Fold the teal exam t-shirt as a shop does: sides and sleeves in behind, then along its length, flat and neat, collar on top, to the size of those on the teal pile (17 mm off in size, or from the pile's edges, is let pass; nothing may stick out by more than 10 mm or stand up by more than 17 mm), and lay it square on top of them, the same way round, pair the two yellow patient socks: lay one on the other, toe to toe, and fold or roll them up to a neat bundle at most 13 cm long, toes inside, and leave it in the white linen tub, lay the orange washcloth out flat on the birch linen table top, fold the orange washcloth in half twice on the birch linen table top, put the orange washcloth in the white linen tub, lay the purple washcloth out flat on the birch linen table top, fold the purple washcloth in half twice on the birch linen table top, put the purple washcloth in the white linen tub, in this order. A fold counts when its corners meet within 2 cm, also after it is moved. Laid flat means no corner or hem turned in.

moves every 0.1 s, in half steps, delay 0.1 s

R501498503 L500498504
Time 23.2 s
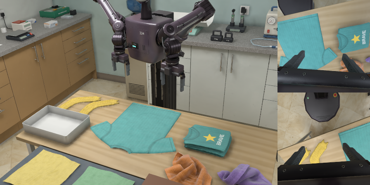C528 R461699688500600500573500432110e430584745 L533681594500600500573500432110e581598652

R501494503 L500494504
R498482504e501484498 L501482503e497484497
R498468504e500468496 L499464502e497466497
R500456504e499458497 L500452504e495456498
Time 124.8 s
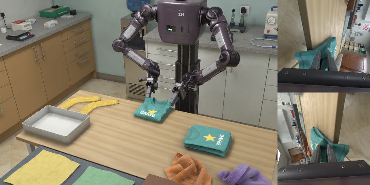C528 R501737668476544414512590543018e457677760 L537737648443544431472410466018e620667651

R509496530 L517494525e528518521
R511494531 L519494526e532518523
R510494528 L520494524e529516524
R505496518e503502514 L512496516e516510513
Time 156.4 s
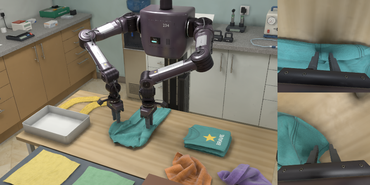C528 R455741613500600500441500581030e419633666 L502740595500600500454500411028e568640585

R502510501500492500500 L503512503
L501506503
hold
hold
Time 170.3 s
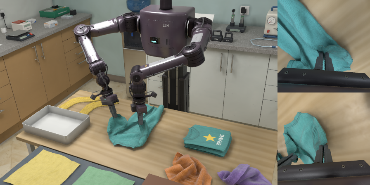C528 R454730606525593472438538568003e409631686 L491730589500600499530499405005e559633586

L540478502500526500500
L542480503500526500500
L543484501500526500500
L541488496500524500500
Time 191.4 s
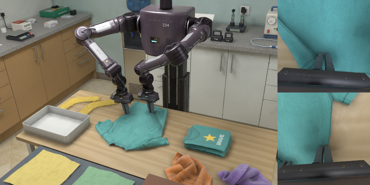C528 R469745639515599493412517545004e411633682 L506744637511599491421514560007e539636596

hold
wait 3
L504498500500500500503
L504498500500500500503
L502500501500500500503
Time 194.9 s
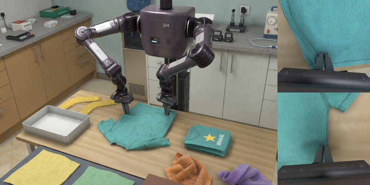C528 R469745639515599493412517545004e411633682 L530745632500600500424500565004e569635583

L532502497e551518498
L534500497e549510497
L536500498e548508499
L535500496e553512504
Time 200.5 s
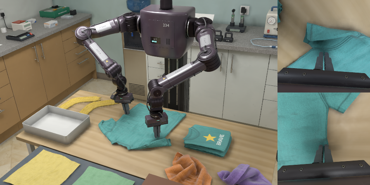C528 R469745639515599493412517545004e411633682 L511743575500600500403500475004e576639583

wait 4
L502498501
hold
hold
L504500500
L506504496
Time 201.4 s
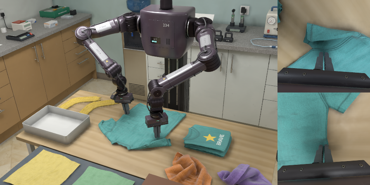C528 R469745639515599493412517545004e411633682 L511743575500600500403500475004e576639583

L507506494502500501500
L508506492
L508502491
L509500489
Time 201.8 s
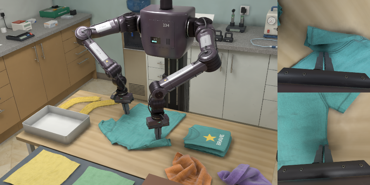C528 R469745639515599493412517545004e411633682 L513745573500600500403500475004e577640584

L509498484
L510500482
L511500481
L510498478
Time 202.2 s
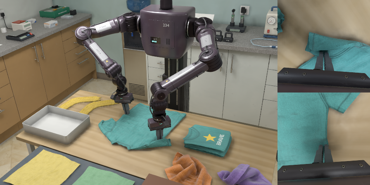C528 R469745639515599493412517545004e411633682 L515745570500600500403500475004e578639583

L509498475
L509498475
L509498475
L509500475
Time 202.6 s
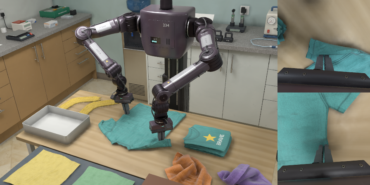C528 R469745639515599493412517545004e411633682 L516745564500600500403500475004e578639583

L510500476
L510498476
L510498476
L510498476
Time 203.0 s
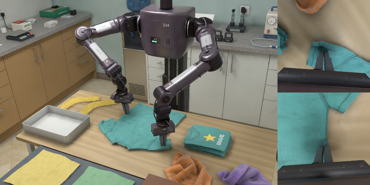C528 R469745639515599493412517545004e411633682 L518745558500600501403500475004e578639583

L511500474
L509500474
L511498474
L511498474
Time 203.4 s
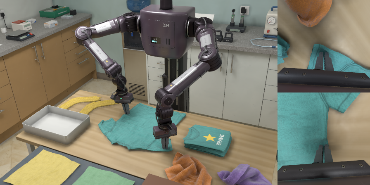C528 R469745639515599493412517545004e411633682 L520745552500600501403500475004e577639583

L510498476
L509500480
L506498485
L504498491
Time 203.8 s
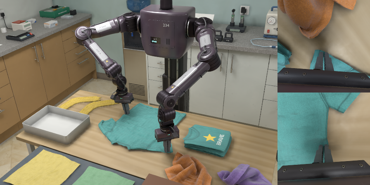C528 R469745639515599493412517545004e411633682 L522745547500600500403500475004e576639583

L505496493
L503492499
L501478503
L498464504
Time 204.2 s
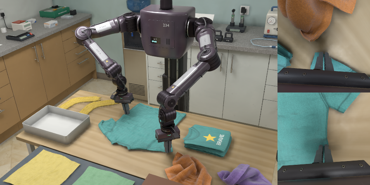C528 R469745639515599493412517545004e411633682 L523744546500600500403500475004e576638583

L500456504
L499456506
L499472506
hold
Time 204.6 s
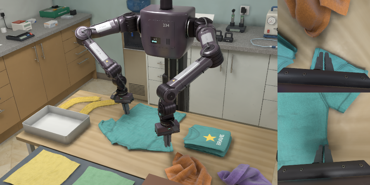C528 R469745639515599493412517545004e411633682 L522735546500600500403500475004e579634582

hold
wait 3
R498504504
R496504505
R493504506501498498500
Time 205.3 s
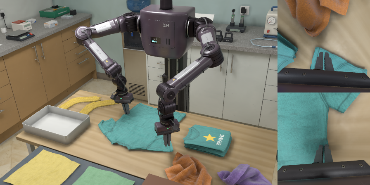C528 R469745639515599493412517545004e411633682 L522735546500600500403500475004e579633582

R490504509
R487504510500498500500
R487506510
R487506510500498500500
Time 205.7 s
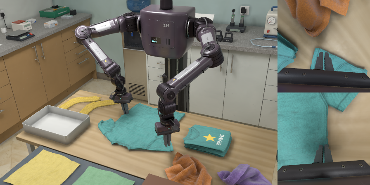C528 R467745640516598493412517544004e410632684 L522735546500600500403500475004e579633582

R486506511500496500500
R484506511
R484508511500498500500
R484508511500498500500
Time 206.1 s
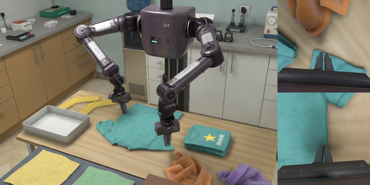C528 R465745641516598493411518542004e409632687 L522735546500600500403500475004e579633582

R486508511502498501500
R486508511502498501500
R487506510502498501500
R490506509
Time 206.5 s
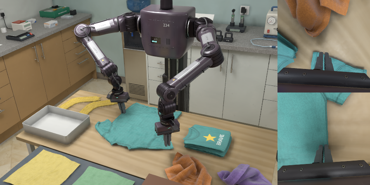C528 R463745642517598493410518540003e409631689 L522735546500600500403500475004e579633582

hold
hold
hold
R498496504
R498492505501500503500e501506503
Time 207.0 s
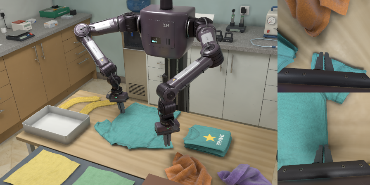C528 R462745642517598493410518539004e409631690 L522735546500600500403500475004e579633582

R500486504500500504500e499508506 L501496503
R502482505e501502503
R503478503501498503500e500496500
R505476504500498504500
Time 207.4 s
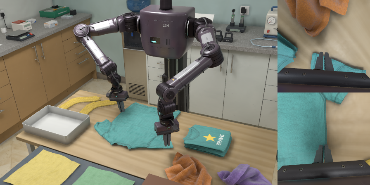C528 R462743643515599494410516540004e408632692 L522735546500600500403500475004e579633582

R507478505502500505500
R512476503502502505500
R529474504502502505500
R547474507502502505500
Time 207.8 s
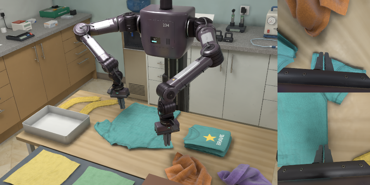C528 R463738644511599495409513540004e408630691 L522735546500600500403500475004e579633582

R563474506502502505500
R575476504502502505500
R581480505504502506500e539506410
R581484505504502506500e547506407
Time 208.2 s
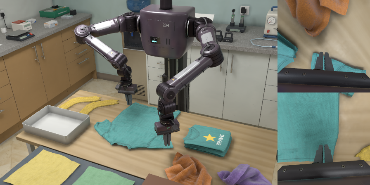C528 R476732644507600496409508541004e412631679 L522735546500600500403500475004e579633582

R575490504502502505500e551510418
R571496503501504503500e557504424
R563498501501504503500e560502432 L501498503
R559500500503502503500
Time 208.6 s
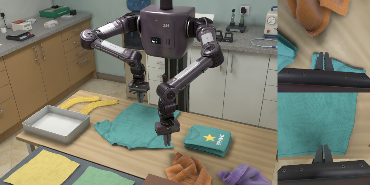C528 R492730645504600498410504543004e424632660 L522735546500600500403500475004e579633582

R556500501503502503500
R555498500501502503500
R548498499e551498463
R544500500501502503500e546492465
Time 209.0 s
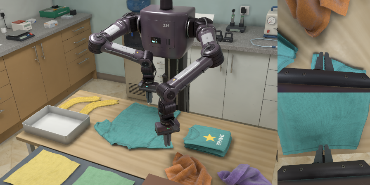C528 R505730644501600499411501545004e436634648 L522735546500600500403500475004e579633582

R538500499e546488470
R532500501e542480475
R517500501e525486487
R505498502500500500500
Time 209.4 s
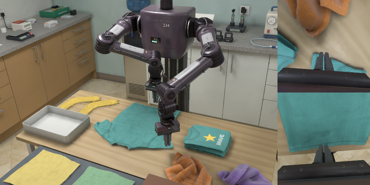C528 R514730643500600500411500546004e447632641 L523735546500600500403500475004e579633582

hold
hold
hold
hold
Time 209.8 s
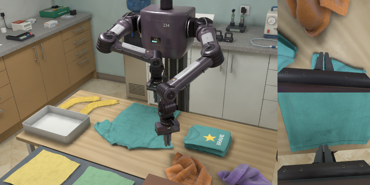C528 R514730643500600500411500546004e448631640 L522735546500600500403500475004e579633582

R499500502
R497500503
hold
hold
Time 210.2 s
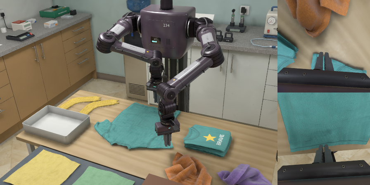C528 R514730643500600500411500546004e448631640 L523735546500600500403500475004e579633582

hold
hold
Re506482496
Re510466491
R501500503500500500527e515466491 L500498504500500500530
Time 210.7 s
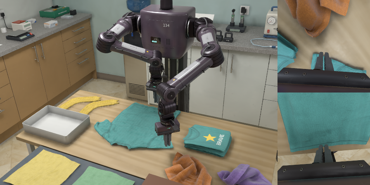C528 R514730643499600500411499546004e449629640 L522735546500600500403500475004e579633582

R513500499e517490492 L500498509500506500500
R529500493 L504498515500514500500
R543502492 L506498520498520499500
R549504487 L506498522498524499500
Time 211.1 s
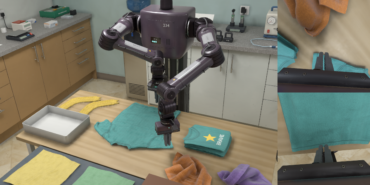C528 R517730643499600500411499546005e453627638 L523735547500600501402500480010e580633582

R554508486 L507500525500528500500
R554510486 L507500525500530500500
R551512487 L505500524500532500500
R548514490 L503502523500534500500
